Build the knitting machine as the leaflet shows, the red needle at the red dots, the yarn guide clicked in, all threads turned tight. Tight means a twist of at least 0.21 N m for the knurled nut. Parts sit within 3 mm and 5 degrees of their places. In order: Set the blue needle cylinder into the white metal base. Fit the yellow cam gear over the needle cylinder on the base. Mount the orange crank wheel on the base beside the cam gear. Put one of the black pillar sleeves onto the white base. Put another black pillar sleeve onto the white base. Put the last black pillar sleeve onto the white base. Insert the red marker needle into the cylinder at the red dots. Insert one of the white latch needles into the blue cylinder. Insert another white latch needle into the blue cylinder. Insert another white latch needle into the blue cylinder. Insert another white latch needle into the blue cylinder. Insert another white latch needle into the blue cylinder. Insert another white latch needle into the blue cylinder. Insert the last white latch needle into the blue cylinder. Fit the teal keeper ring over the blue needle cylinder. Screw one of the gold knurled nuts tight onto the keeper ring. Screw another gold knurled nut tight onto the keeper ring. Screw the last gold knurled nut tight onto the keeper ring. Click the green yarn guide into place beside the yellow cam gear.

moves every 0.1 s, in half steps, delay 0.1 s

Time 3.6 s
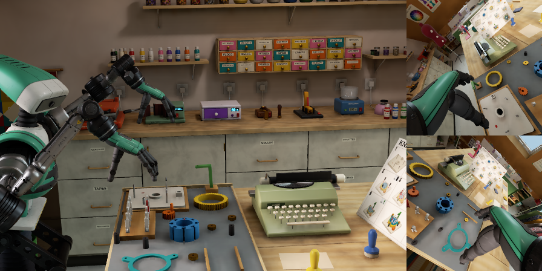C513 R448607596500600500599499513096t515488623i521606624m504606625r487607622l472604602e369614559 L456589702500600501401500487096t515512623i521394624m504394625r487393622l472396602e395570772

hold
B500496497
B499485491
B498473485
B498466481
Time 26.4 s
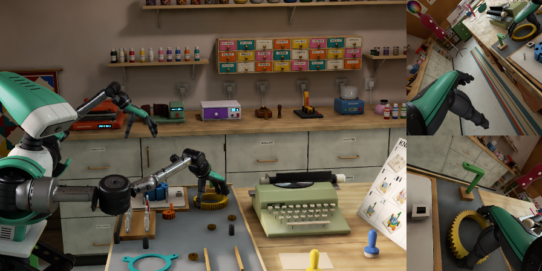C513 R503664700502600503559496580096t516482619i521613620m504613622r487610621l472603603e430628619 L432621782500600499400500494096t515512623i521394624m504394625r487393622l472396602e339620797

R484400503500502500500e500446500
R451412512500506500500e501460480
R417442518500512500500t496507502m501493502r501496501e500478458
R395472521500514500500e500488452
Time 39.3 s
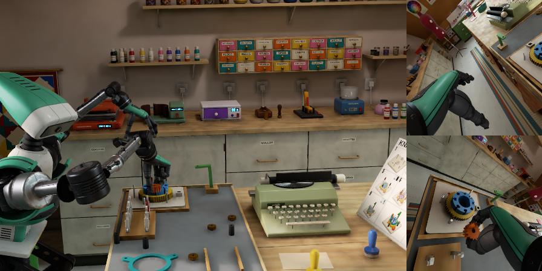C513 R454644683500600499537501593032t515523624i523571625m506570625r490543556l478542551e420605580 L432621782500600499400500494096t515512623i521394624m504394625r487393622l472396602e339620797

R481504515500424500500e523532533
R483502515500424500500e522530539
R483502515500424500500e524526549
R483502515500424500500e523520559
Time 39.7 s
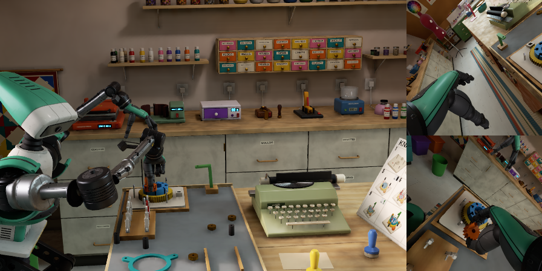C513 R451644686500600500482501598032t515523624i523571625m506570625r490543556l478542551e425612587 L432621782500600499400500494096t515512623i521394624m504394625r487393622l472396602e339620797

R483502515500426500500e521518563
R483500515500426500500e517512569
R485506513500426500500e515508573
R485504513500424500500e509494574
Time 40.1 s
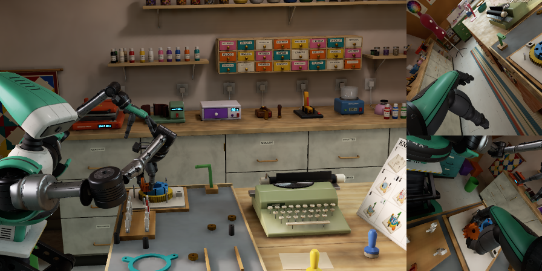C513 R447645689501600500433500574032t515523624i523571625m506570625r490543556l478542551e429616600 L432621782500600499400500494096t515512623i521394624m504394625r487393622l472396602e339620797

R487508511500426500500e505492574
R490508510500432500500e501494568
R490524508500458500500
R492538508500484500500
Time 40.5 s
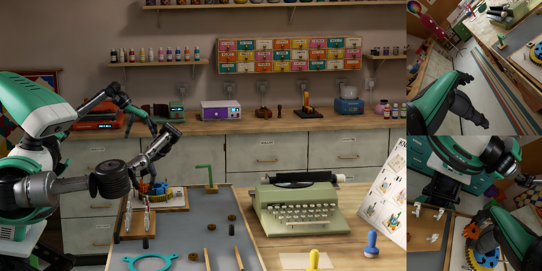C513 R444647692500600501405500531032t515523624i523571625m506570625r490543556l478542551e430615615 L432622782500600499400500494096t515512623i521394624m504394625r487393622l472396602e339620797

R496526504
hold
R500500500
hold
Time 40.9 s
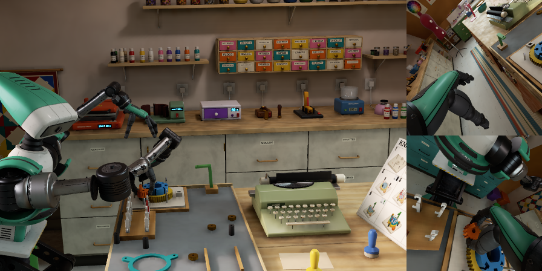C513 R444652692500600501404500528032t515523624i523571625m506570625r490543556l478542551e431617617 L432621782500600499400500494096t515512623i521394624m504394625r487393622l472396602e339620797

hold
R500502500498500502500
R502504500496500504500
R502508502
R500508500
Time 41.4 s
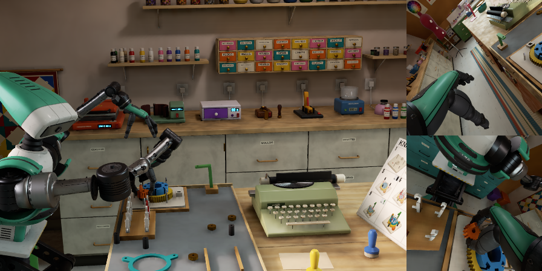C513 R444652693499600500404499528032t515523624i523571625m506570625r490543556l478542551e431618618 L432621782500600499400500494096t515512623i521394624m504394625r487393622l472396602e339620797

R500510500
R500510500
R500510500
R498508500
